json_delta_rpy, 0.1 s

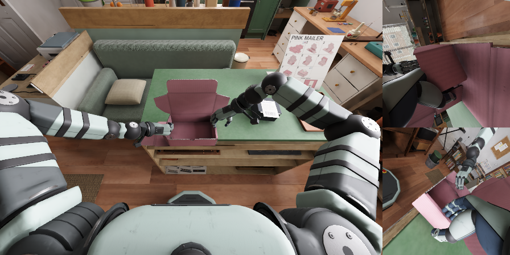R 458 -140 939, 0 -3 -100, -1 100 -3, 39, tips 13 13 104, 18 66 106, 4 64 105, -10 65 102. L 480 120 884, 74 -11 -66, 21 97 7, 0, tips 12 -31 104, 19 -41 104, 2 -41 105, -10 -42 100. Base. Head 0 57. Camera 121 0 1441, 54 0 -84, 0 -100 0

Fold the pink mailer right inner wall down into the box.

{"right": {"position": {"x": -0.6, "y": 12.9, "z": 5.8}, "rotation": {"roll": 0.4, "pitch": 0.0, "yaw": -1.9}, "grip": 0.79, "thumb": {"thumb_x": -0.1, "thumb_y": -3.7, "thumb_z": 0.3}, "index": {"index_x": 0.0, "index_y": 3.0, "index_z": 0.3}, "middle": {"middle_x": -0.5, "middle_y": 4.5, "middle_z": -0.7}, "ring": {"ring_x": 0.0, "ring_y": 3.3, "ring_z": 0.0}}, "left": {"grip": 0.01, "thumb": {"thumb_x": -0.1, "thumb_y": 2.0, "thumb_z": 0.2}, "index": {"index_x": 0.4, "index_y": -1.4, "index_z": 0.4}, "middle": {"middle_x": 0.0, "middle_y": -0.9, "middle_z": 0.5}}}
